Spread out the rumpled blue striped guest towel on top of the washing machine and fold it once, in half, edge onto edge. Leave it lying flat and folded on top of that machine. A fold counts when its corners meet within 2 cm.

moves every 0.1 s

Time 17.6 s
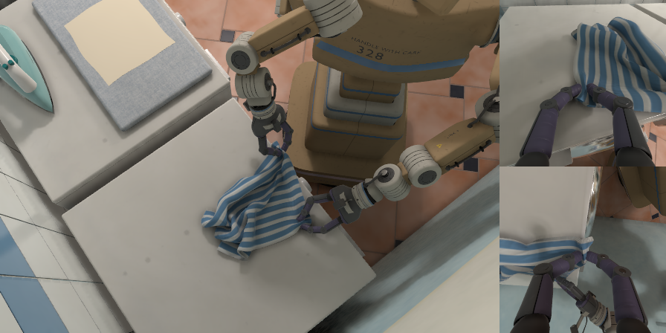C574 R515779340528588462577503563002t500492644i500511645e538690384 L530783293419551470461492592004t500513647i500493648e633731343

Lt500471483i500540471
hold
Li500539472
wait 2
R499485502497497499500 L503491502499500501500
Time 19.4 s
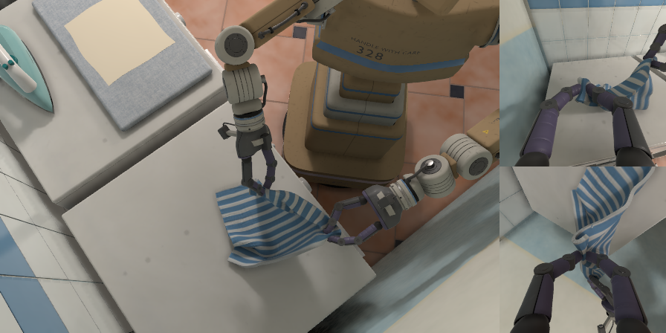C574 R503734302515568429562550561001t500493644i500510645e531684391 L540736279415527455453498588002t500511646i500493648e646715344

R492468456485502512500e504513481 L506465487495496507500
R492470454485502512500e504515478 L505466487495496507500
R493471453485502512500 L505467487495496507500
R494473452484502512500 L504469487495496507500
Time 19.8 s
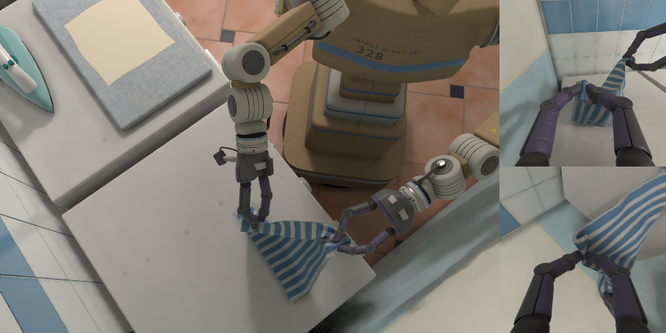C574 R499721282503554416553571547001t500492645i500510645e532689384 L541722273416516449448500586002t500511646i500493648e645713345

R495475451483502513500 L503472488495495507500
R495478452483503513500 L503475488495495507500
R495479453483503512500 L502476489495495507500
R497482455483503511500 L501479491495495507500
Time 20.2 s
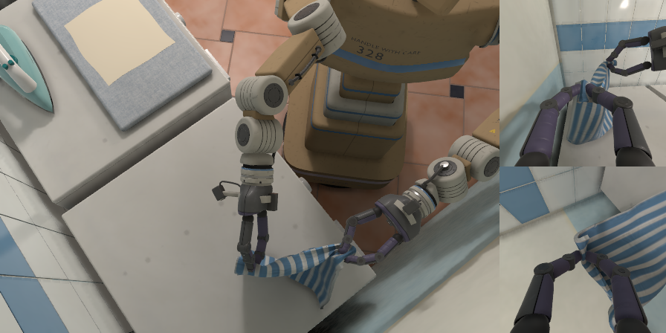C574 R497712261493533406541587528001t500492645i500510645e531696376 L542712267418504442442501582002t500511646i500493648e643714345

R498485457482503511500 L499481492495495507500
R499487461482503511500 L498484493496496506500
R499488462482503510500 L498485494496496506500
R500490469485502508500i500468480 L499487496496496505500
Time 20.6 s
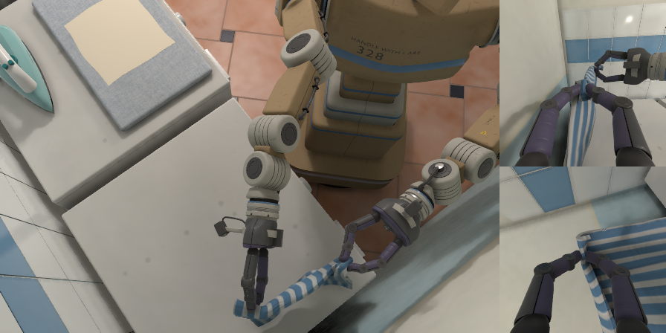C574 R497706244488509401529596505001t500492645i500509645e528708367 L541705263422494438438500578002t500511646i500493648e637717346

R500493478488502506500 L500490497497497504500
R500496490 L501494500
R500499498 Lt500483492i500525486
L503498503t500481491i500528483
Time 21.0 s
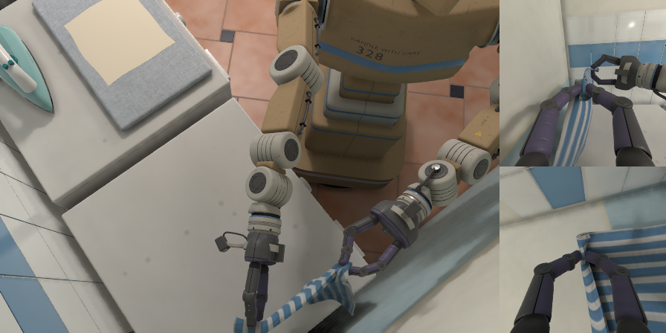C574 R497704239486501401526597497001t500492645i500509645e522716363 L540704262423491436436500577002t500511646i500493648e635718347

Lt500478489i500532480
Lt500476487i500535477
Lt500474485i500538473
Lt500473485i500539472
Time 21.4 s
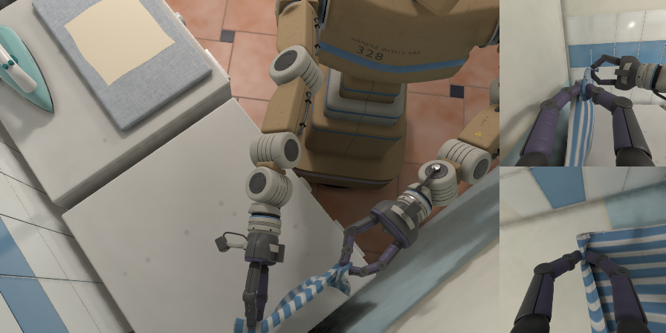C574 R497704239486500401526597497001t500492645i500509645e522716363 L540704262423490436436500577001t500511646i500493648e635718347

hold
hold
hold
hold
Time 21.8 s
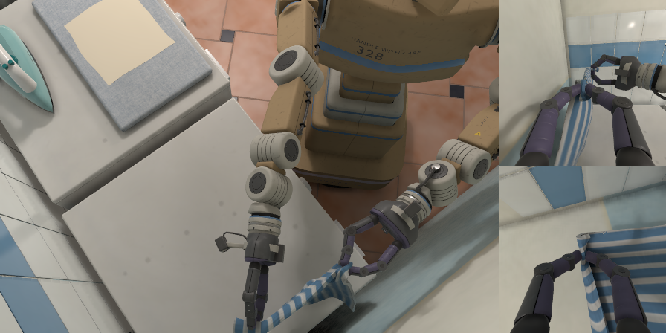C574 R497704239486500401526597497001t500492645i500509645e522716363 L540704262423490436436500577001t500510646i500493648e634718347

hold
hold
hold
hold
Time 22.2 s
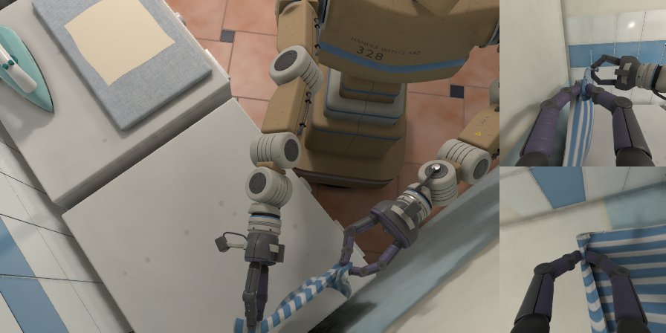C574 R497704239486500401526597497001t500492645i500509645e522716363 L540704262423490436436500577001t500510646i500493648e634718347

hold
hold
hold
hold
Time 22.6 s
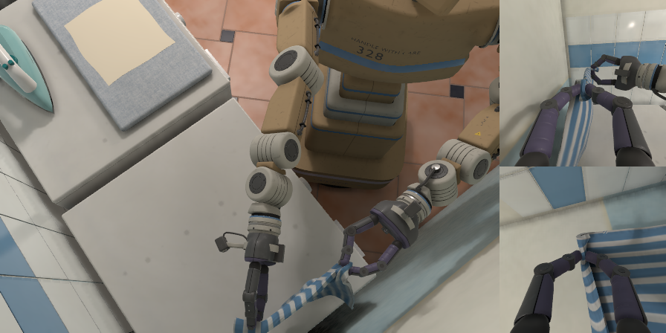C574 R497704239486500401526597497001t500492645i500509645e522716363 L540704262423490436436500577001t500510646i500493648e634718347

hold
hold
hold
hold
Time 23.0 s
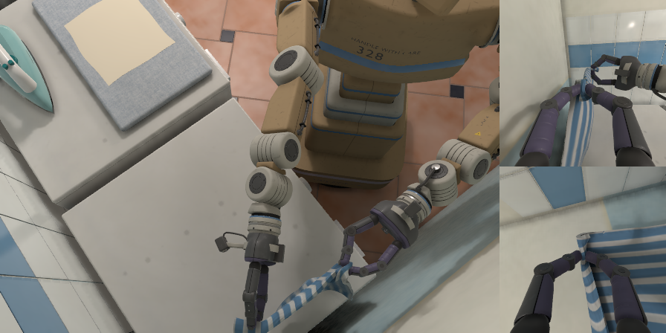C574 R497704239486500401526597497001t500492645i500509645e522716363 L540704262423490436436500577001t500510646i500493648e634718347

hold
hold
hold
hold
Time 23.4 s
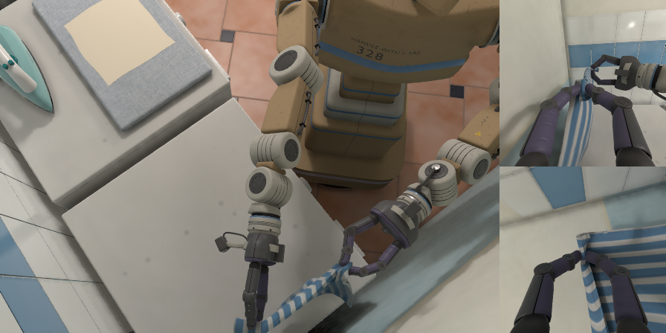C574 R497704239486500401526597497001t500492645i500509645e522716363 L540704262423490436436500577001t500510646i500493648e634718347

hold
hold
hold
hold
